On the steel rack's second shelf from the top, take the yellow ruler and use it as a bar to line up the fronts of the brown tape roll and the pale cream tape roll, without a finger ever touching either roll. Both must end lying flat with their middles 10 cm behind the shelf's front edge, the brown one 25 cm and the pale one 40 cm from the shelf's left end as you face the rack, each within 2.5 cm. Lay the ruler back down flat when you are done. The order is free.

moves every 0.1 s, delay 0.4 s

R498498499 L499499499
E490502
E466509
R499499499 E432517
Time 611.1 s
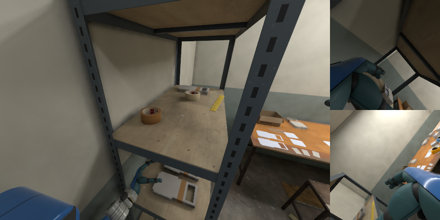C526 R600524313459500591591511541096t515488623i521606624m504606625e626536184 L490633352594488531531502405096t515512623i521394624m504394625e418632241 E521526

E400525
E381530
E378531
E393527
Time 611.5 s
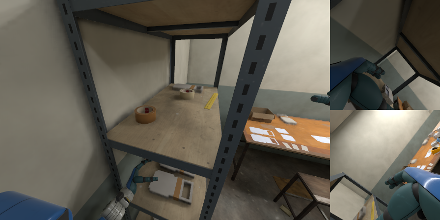C528 R589523324449500586585511551096t515488623i521606624m504606625e631535199 L476632350590488542542502409096t515512623i521394624m504394625e417631231 E514528

E425519
hold
hold
hold
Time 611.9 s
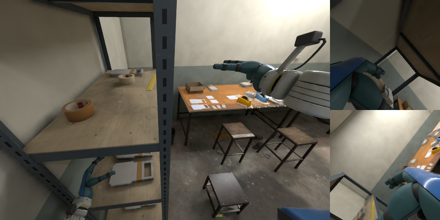C535 R533521356414500550550511586096t515488623i521606624m504606625e629533266 L420630324559488580581502441096t515512623i521394624m504394625e426629191 E485535

hold
hold
hold
hold
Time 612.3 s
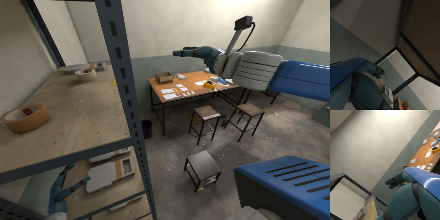C537 R515520359407500538537511592096t515488623i521606624m504606625e623532284 L408629312547488588588502453096t515512623i521394624m504394625e433628181 E477537

hold
R500499498499499501500
R500500497497499503500
R499501496494498505500
R498502495492496507500
R499502495489495509500
R499502494487495511500
R499501492485494514500
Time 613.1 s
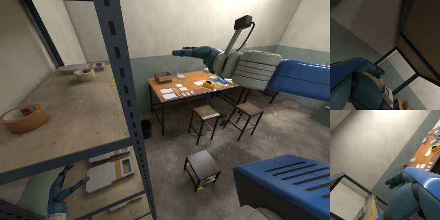C537 R515521359407498537536515592096t515488623i521606624m504606625e623532284 L408629312547488588588502453096t515512623i521394624m504394625e433628181 E477537

R499500491483493517500
R499497490481492519500
R500494489480492522500
R502490489479492525500e504507492
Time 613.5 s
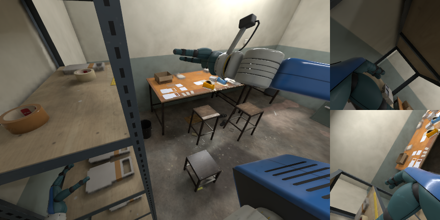C537 R514522357405490531526535590096t515488623i521606624m504606625e624534282 L408629312547488588588502453096t515512623i521394624m504394625e433628181 E477537

R504487490477492527500e505507491
R507482491476492530500e504507491
R510477493476492533500e505509491
R515475495476492535500e504508490
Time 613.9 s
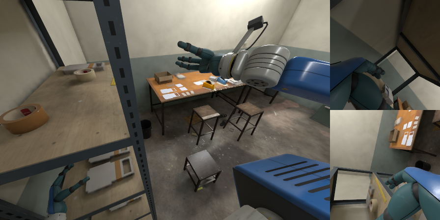C537 R514520353408470526501563578096t515488623i521606624m504606625e626538279 L408629312547488588588502453096t515512623i521394624m504394625e433628181 E477537

R520472498475493537500e505509489
R527471502475494539500e505512489
R533471506475495541500
R540473510475496543500
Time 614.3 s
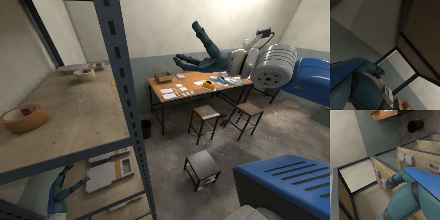C537 R518511351425441532461577550096t515488623i521606624m504606625e628541275 L408629312547488588588502453096t515512623i521394624m504394625e433628181 E477537

R546476513475496545500e503512490
R552481516476498545500e504516490
R556489519476499545500e503515490
R557498520476500545500e503512489
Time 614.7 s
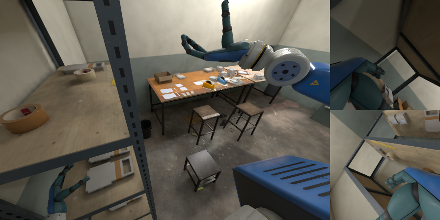C537 R532499354463424553418554520096t515488623i521606624m504606625e630544270 L408629312547488588588502453096t515512623i521394624m504394625e432628181 E477537

R559505519477501545500e502510488
R558513517477503544500e502510488 Le501500500
R556522515477503543500
R552528513478504541500
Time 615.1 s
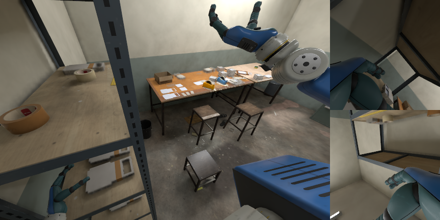C537 R557493363508438578400496507096t515488623i521606624m504606625e631551266 L408629312547488588588502453096t515512623i521394624m504394625e433628181 E477537

R547533510479505539500
R541538506480505537500e501512490
R534540502481505535500e500512492
R528540500481504532500e500510492
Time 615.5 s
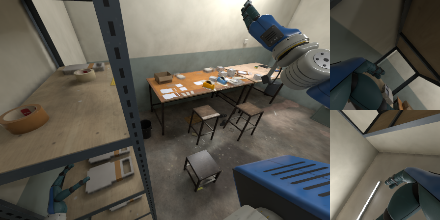C537 R582502371537482591421442521096t515488623i521606624m504606625e632555261 L408629312547488588588502453096t515512623i521394624m504394625e433628181 E477537

R523539497482504530500e500506491
R517537494484504527500e500505491
R512534492485504524500e499505495
R508530491486504521500
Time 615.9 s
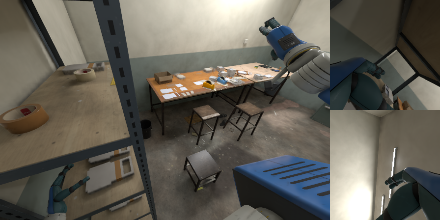C537 R599521374540530586462420546096t515488623i521606624m504606625e632559257 L408629312547488588588502453096t515512623i521394624m504394625e433628181 E477537

R505525491488503517500
R503521492490502514500
R501517492491502512500
R500513493493502509500
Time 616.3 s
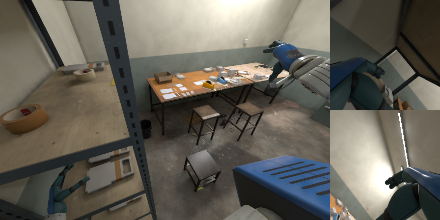C537 R606538372527563573496425566096t515488623i521606624m504606625e632562254 L408629312547488588588502453096t515512623i521394624m504394625e432628181 E477537

R499507495496501506500
R499503497498500503500
hold
hold
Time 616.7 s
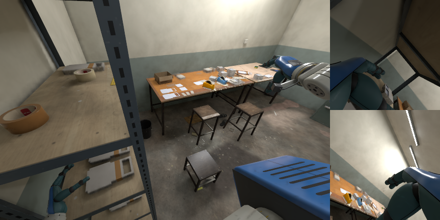C537 R607548368515577563512436576096t515488623i521606624m504606625e632563252 L408629312547488588588502453096t515512623i521394624m504394625e432628181 E477537

hold
hold
hold
R498497497
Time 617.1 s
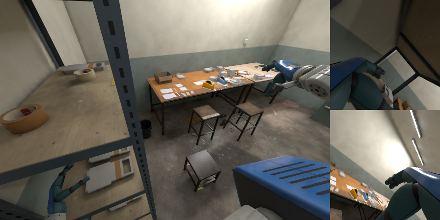C537 R607550368512579560515439577096t515488623i521606624m504606625e632563252 L408629312547488588588502453096t515512623i521394624m504394625e433628181 E477537

R498496497
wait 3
Re499506504
Re498516508
Re496524513
Re494527517
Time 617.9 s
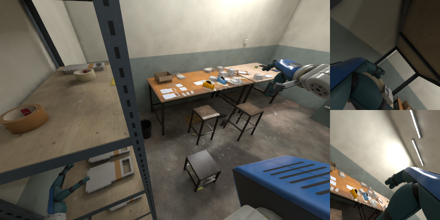C537 R607549367512579560515438577096t515488623i521606624m504606625e632563252 L408629312547488588588502453096t515512623i521394624m504394625e433628181 E477537

Re492528520
Re491527519
Re490526520
Re489525521
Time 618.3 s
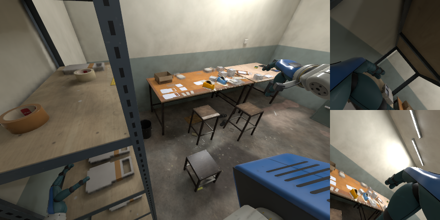C537 R607549367512579560515438577096t515488623i521606624m504606625e630572257 L408629312547488588588502453096t515512623i521394624m504394625e433628181 E477537

Re491518516
R498498499
hold
hold
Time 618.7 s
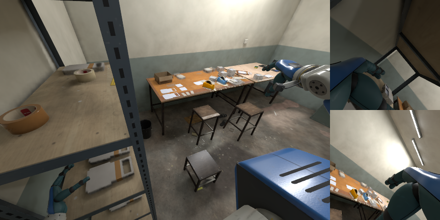C537 R607549367512579560515438577096t515488623i521606624m504606625e626583265 L408629312547488588588502453096t515512623i521394624m504394625e432628181 E477537

hold
B500497504
B500487517
R500499499 B500474534
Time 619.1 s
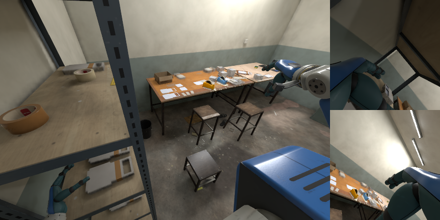C537 R607549367512579560515439577096t515488623i521606624m504606625e625585267 L408629312547488588588502453096t515512623i521394624m504394625e433628181 E477537

B500462549
B500454559
B500450563
B500451563
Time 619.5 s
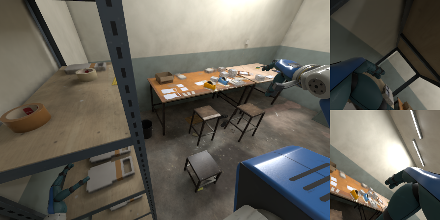C537 R607548367513579561515438577096t515488623i521606624m504606625e628585271 L409629312547487588588501453096t515512623i521394624m504394625e437628182 E477537

B501457557
R494497500500500500500 B501468545
B500480528
R485493495 B500492512
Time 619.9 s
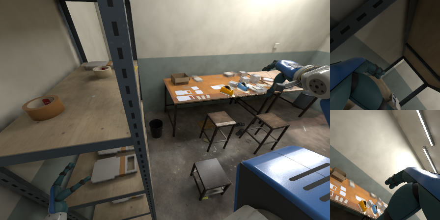C537 R608549368512579560515438577096t515488623i521606624m504606625e627585271 L409629312547488588588502453096t515512623i521394624m504394625e437628182 E477537

B500497508
B500493514
B499485524
B499478534
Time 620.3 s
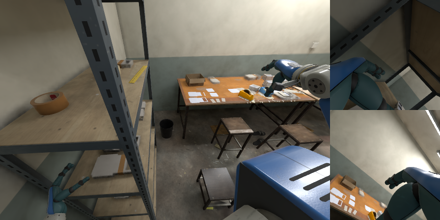C537 R605551367511579560516439578096t515488623i521606624m504606625e621584265 L406629311547488588588502453096t515512623i521394624m504394625e428628179 E477537

B499473543
B499468551
B499464558
B499461565
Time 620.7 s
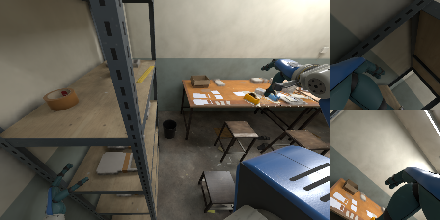C537 R607548367513578561515438577096t515488623i521606624m504606625e629585271 L409630312547487587588501453096t515512623i521394624m504394625e438628182 E477537

B500458571
B500455576
B500454578
B500453581
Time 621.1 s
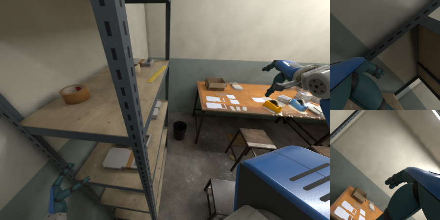C537 R607550367512579560516439577096t515488623i521606624m504606625e626585271 L408629312547488588588502453096t515512623i521394624m504394625e436628181 E477537

B501452581
B501452580
B500453579
B500455576
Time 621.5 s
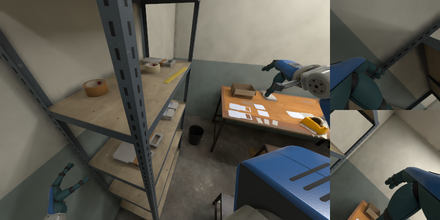C537 R607549367512579560515439577096t515488623i521606624m504606625e627585272 L408629312547488588588502453096t515512623i521394624m504394625e437628180 E477537

B500458570
B500461565
B499465559
B499469553
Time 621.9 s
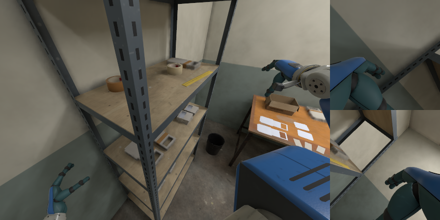C537 R607549367512579560515439578096t515488623i521606624m504606625e625585271 L408629312547488588588502453096t515512623i521394624m504394625e435628180 E477537

B499475543
B499479535
B499485526
B500491516
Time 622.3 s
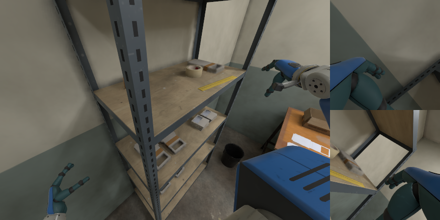C537 R606550367512579560516439578096t515488623i521606624m504606625e625585269 L407629311547488588588502453096t515512623i521394624m504394625e433628180 E477537

hold
hold
hold
hold
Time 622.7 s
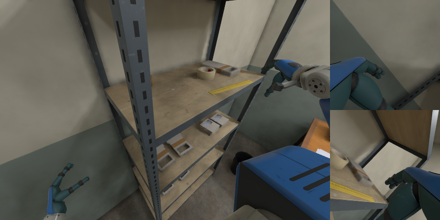C537 R606550367512579560515439578096t515488623i521606624m504606625e624585267 L407629311547488588588502453096t515512623i521394624m504394625e431628180 E477537

hold
hold
hold
hold
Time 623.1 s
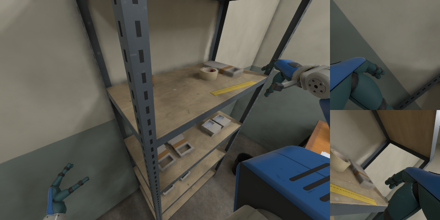C537 R606549367512579560515439577096t515488623i521606624m504606625e625585267 L407629311547488588588502453096t515512623i521394624m504394625e432628181 E477537

hold
hold
hold
Rm500498500
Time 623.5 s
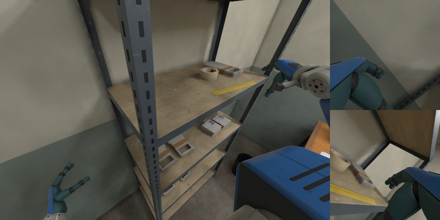C537 R607549367512579560515439577096t515488623i521606624m504606625e625585267 L408629312547488588588502453096t515512623i521394624m504394625e433628181 E477537

Ri498500500m500481499
Ri496500500m500456485
Ri495500500m501444462
Rm502457456
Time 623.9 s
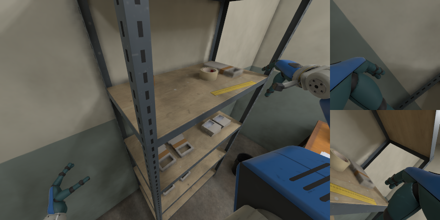C537 R607549367512579560515439577096t515488623i521606624m504606625e625585267 L408629312547488588588502453096t515512623i521394624m504394625e433628181 E477537

Ri498500500m502480467
Rm501495486
Rm501498493
Rt500501500i499499500m500500495
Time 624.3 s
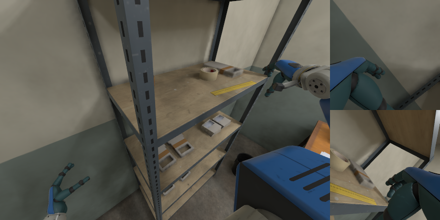C537 R607549367512579560515439577077t515488623i517605624m505554601e625585267 L408629312547488588588502453096t515512623i521394624m504394625e433628181 E477537

R498498501498498500500t500511501i499489501
R496497505496496499500t500514501
R494496510492493499500t500514499i500485496
R493496515489490499500t500512493i500487489
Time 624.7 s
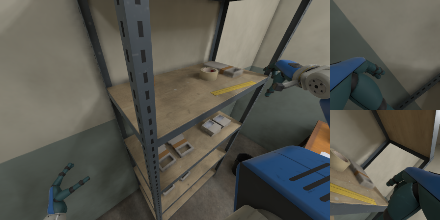C537 R607549367512579560515439577071t515488623i516605624m506543577e625585267 L408629312547488588588502453096t515512623i521394624m504394625e433628181 E477537

R492496518488488498500t500513486i501486483
R491496519487487498500t501511484i501492488
R490495518487487498500t500504491i501497493
R490495518487488498500t499501497i499500500
